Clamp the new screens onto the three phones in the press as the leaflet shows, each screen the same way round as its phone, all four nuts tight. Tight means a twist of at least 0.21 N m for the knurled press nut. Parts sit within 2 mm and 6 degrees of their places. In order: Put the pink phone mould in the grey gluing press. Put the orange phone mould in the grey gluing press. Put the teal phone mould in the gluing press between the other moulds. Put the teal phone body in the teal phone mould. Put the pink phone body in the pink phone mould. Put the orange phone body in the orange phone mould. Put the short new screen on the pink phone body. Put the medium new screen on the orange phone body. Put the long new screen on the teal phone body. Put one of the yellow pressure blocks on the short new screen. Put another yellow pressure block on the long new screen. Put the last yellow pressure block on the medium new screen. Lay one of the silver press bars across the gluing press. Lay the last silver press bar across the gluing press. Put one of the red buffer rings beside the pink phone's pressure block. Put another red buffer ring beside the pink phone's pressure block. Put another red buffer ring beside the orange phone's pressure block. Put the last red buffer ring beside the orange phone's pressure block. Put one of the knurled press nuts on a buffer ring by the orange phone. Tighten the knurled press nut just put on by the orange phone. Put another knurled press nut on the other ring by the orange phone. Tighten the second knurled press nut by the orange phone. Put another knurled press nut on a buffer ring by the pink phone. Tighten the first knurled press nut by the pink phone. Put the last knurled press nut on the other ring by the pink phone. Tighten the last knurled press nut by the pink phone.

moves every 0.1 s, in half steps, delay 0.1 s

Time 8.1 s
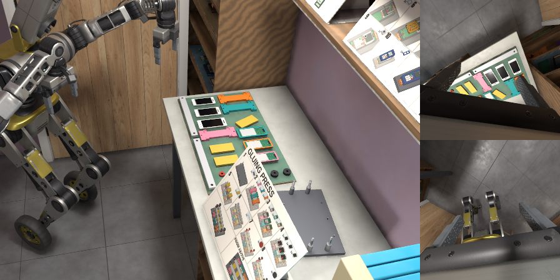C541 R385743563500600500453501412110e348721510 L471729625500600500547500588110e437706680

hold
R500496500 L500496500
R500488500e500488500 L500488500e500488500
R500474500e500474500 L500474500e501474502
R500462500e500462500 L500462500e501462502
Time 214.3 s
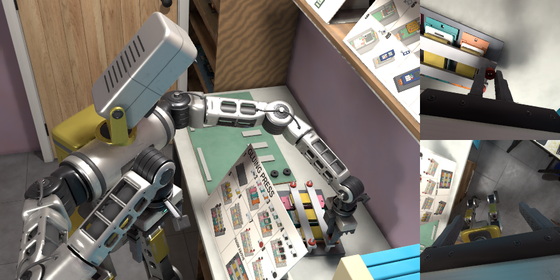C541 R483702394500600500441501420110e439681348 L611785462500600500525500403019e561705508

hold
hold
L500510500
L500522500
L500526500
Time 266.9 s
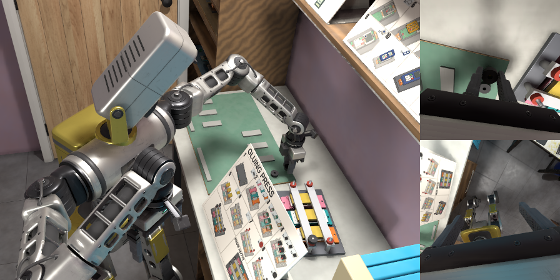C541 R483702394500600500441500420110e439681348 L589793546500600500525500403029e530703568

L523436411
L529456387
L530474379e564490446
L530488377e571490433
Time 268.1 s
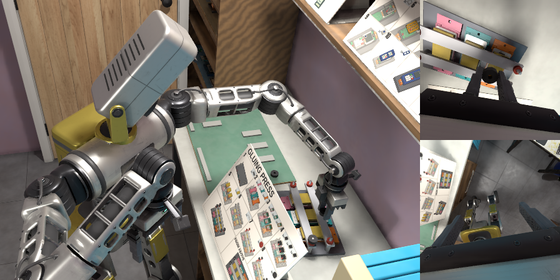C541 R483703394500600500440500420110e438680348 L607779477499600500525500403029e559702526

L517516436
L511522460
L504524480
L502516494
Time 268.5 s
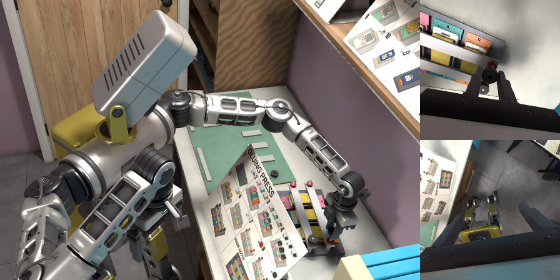C541 R483703394500600500441500420110e438680348 L610782463499600500525500403029e561706511

hold
hold
hold
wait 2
L502502501
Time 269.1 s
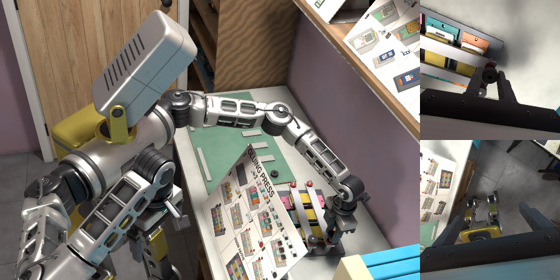C541 R483702394500600500441501420110e438680348 L610784462500600500525500403029e561707509

L502504501
L500508500
L498508499
L500506500
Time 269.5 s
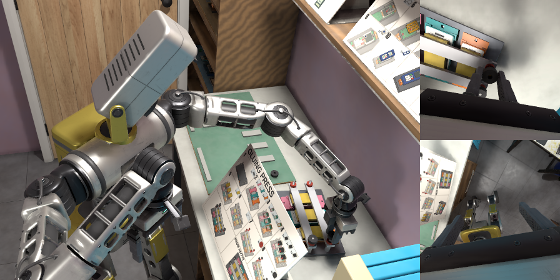C541 R483702394500600500441501420110e438680348 L611785462500600500525500403029e561707509

hold
hold
hold
L498504499
L500508500
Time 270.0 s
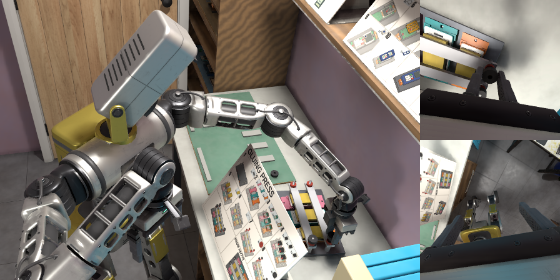C541 R483702394500600500441501420110e438680348 L611786462500600500525500403029e561708509

L500508500
L500506500500506500505
L500504500501544498500
L500502500501584498500
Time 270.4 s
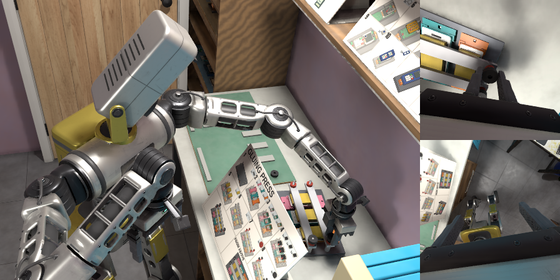C541 R483702394500600500441501420110e438680348 L611787462500600500520500402029e561709508

L500500500500604500500e500496500
L500500500500608500500
L500500500500608500500
L500500500500608500500
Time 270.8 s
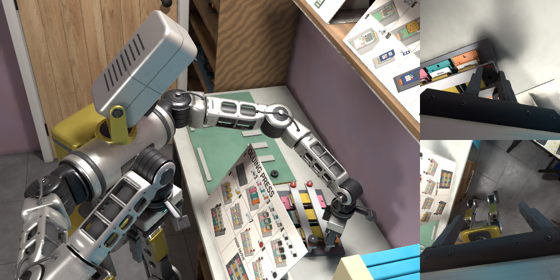C541 R483703394500600500441501420110e438680348 L611787462500600500446500416029e561708509

L500500500500608500500
L500500500500608500500
L500500500500608500500
L500500500500608500500
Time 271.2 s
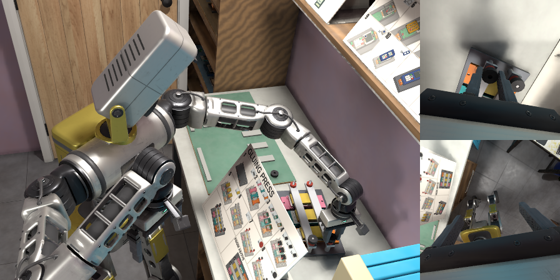C541 R483702394500600500441501420110e438680348 L611787462500600500402500480029e560709509

L500500500500608500500
L500500500500608500500
L500500500500608500500
L500500500500608500500
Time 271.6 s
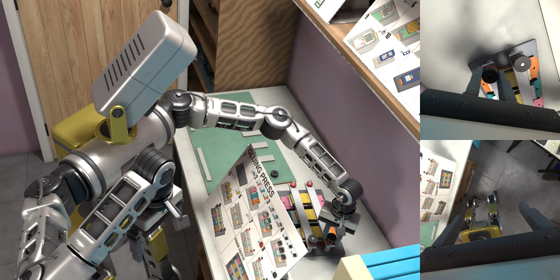C541 R483702394500600500441501420110e438680348 L611787462500600500417500556029e560710509

L500500500500608500500
L500500500500610500500e501494498
L500500500500610500500
L500500500500608500500
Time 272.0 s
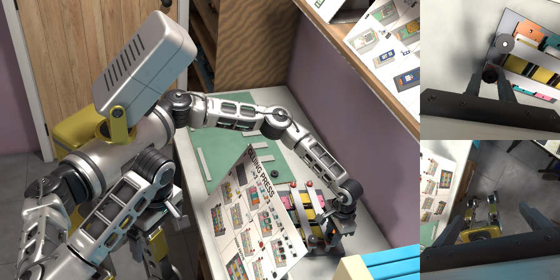C541 R483703394500600500440501420110e438680348 L611788462500600500484500599029e560710509

L500500500500608500500
L500500500500594500510
L500500500500518500507
L500500500500434500500
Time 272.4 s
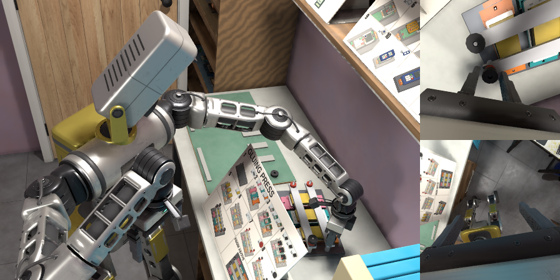C541 R483702394500600500441501420110e438680348 L611788462500600500550500587039e560710509

L500500500500394500500
L500500500500388500500
L500500500500388500500
L500500500500388500500
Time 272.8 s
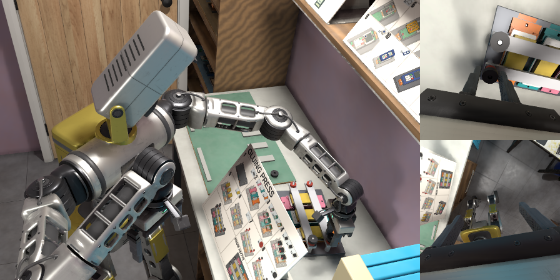C541 R483702394500600500441501420110e438680348 L611788462500600500477500597036e560711509

L500500500500388500500
L500500500500386500500e501490498
L500500500500386500500
L500498500501388498500
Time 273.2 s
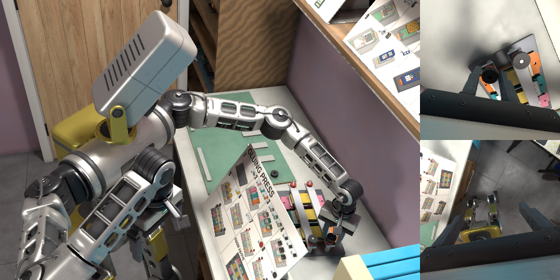C541 R483702394500600500441500420110e438680348 L611788462500600500412500548036e560710509

L500500500501388498500
L502500501500388500500
L500500500500388500500
L500500500500388500500
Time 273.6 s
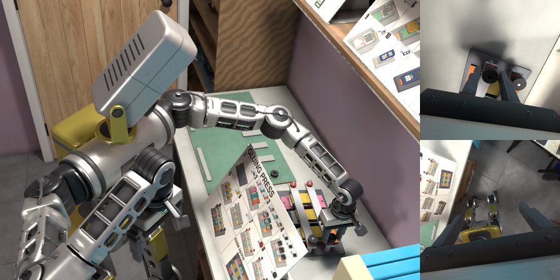C541 R483702394500600500441500420110e438680348 L611788462500600500406500467036e561709508

L500500500500388500500
L500500500500386500500
L500500500500386500500
L500500500500388500500
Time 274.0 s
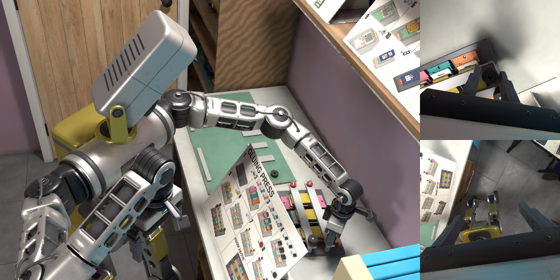C541 R483702394500600500441501420110e438680348 L611788462500600500461500408036e561709508

L500500500500388500500e501492498
L500500500500388500500
L500498500500388500500
L500500500502388501500
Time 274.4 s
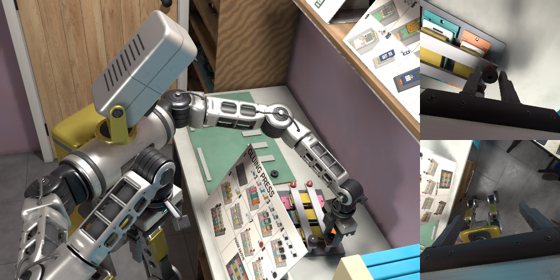C541 R483703394500600500441501420110e438680348 L611788462500600500542500409036e561708508

L500500500500386500500
L500500500500394500500
L500500500500434500500
L500500500500476500500
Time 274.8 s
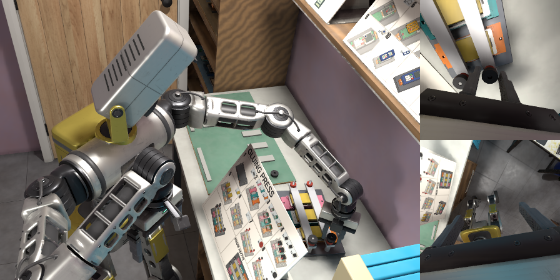C541 R483702394500600500441500420110e438680348 L611787462500600500594500465036e561708508

hold
L500500500
L500500500500508500489
L500500500500548500500
